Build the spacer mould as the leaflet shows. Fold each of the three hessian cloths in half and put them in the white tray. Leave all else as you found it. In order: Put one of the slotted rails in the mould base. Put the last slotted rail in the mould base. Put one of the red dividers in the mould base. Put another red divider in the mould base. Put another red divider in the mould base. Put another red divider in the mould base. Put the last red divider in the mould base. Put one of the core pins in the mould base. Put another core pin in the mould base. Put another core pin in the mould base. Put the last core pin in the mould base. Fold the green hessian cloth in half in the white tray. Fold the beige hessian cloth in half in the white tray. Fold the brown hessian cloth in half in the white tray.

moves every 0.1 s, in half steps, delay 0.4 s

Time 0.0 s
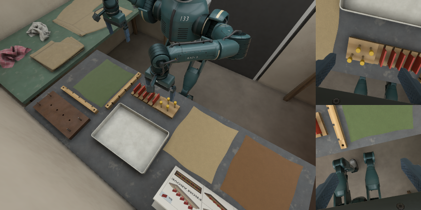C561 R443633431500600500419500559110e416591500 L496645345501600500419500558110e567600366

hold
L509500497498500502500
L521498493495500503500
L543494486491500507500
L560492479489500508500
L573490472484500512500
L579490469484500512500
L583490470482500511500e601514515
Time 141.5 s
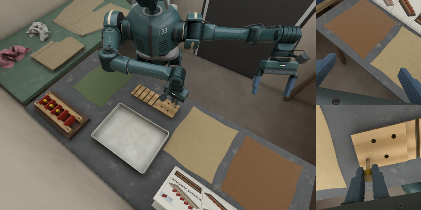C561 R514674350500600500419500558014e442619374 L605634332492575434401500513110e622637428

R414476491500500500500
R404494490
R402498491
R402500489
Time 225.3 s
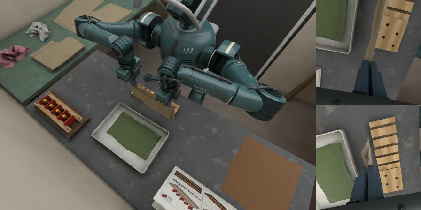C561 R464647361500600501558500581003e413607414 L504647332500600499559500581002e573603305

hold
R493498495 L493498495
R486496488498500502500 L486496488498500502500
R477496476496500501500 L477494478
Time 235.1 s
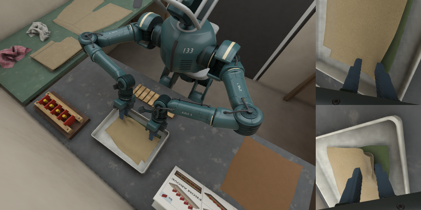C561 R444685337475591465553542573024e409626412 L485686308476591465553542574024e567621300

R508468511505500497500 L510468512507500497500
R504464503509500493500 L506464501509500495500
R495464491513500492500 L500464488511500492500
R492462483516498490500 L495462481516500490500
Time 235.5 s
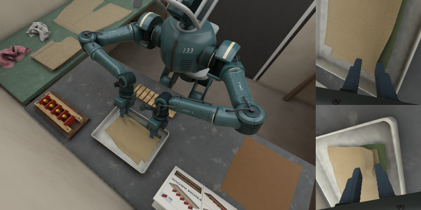C561 R446681339475591466553542574024e409624412 L487682310475591466553542574024e568618301

R493462481516500488500 L493462481516500488500
R490462482516500488500 L493462481516500488500
R490462482516500490500 L495462481516500488500
R491460480516500488500 L493462479516500488500
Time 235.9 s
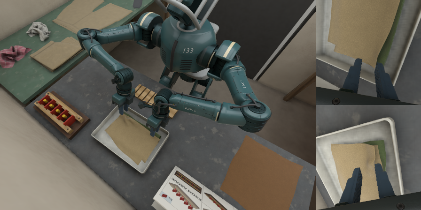C561 R446674338481594473555533577024e410620411 L487674309480594473555533577024e569615301

R491466478516500488500 L491466478516500488500
R487470476514500490500 L487470476514500490500
R484476471511500492500 L486476472513500492500
R483480467511500492500 L484478469511500492500
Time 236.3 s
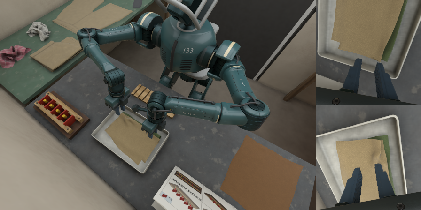C561 R444667335488598483557521580024e412618409 L486667305488598483557521580024e567613302

R482484469511500492500 L484484469511500492500
R486486474509500493500 L486486474509500493500
R490490482507500497500 L491490480507500495500e474490508
R494492489504500499500 L494492487e483492506
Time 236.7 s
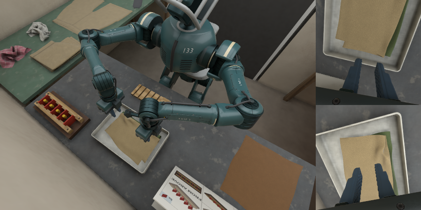C561 R442661330495600493558508581024e415616403 L483661300495600494558508581024e562612303

R495496493 L495496493500500498500
L498500498
hold
hold
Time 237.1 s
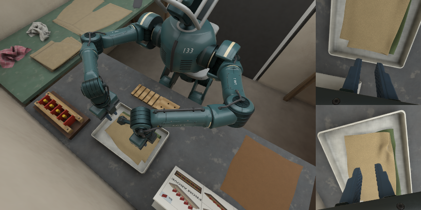C561 R439658325500600500558500581024e420616396 L481658295499600500558500581024e555611305

R504506501 L497508495
R508514501500500500496 L491516491500500502496
R514524504 L486526486498500502500
R518532505500500500495 L483532481498500502496
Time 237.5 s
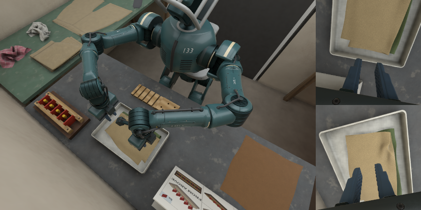C561 R439658324500600500558500581024e421615396 L480658294500600500558500581024e554611305

R521538505 L481538479498500502500
R522540503500500500497 L480542475496500501496
R524540504 L478542474495500503500
R523540506500500498497 L478542474495500503497
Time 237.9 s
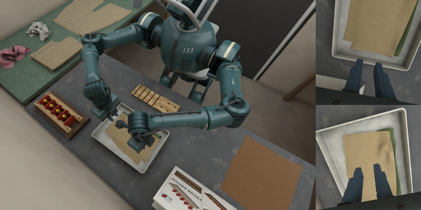C561 R441661325500600500558500581016e420617396 L478662292499600499558501581017e553613304

R523540506 L478544474
R523540506 L478544474496500501500e477516507
R524540504 L478542474495500503500
R524540504 L478540474495500503497
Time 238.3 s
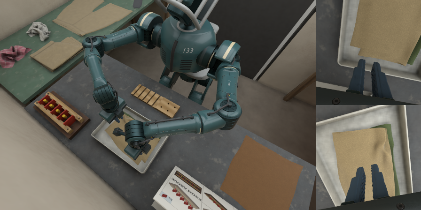C561 R446670326500600500558500581009e419621396 L473672286497600497558504581010e548619304

R518542505e501514496 L479544477497500504500
R512544504500500500503e500510498 L481544479
R504538501500500500503e500512498 L488540484498500502500
R502534500500500500495 L493538493
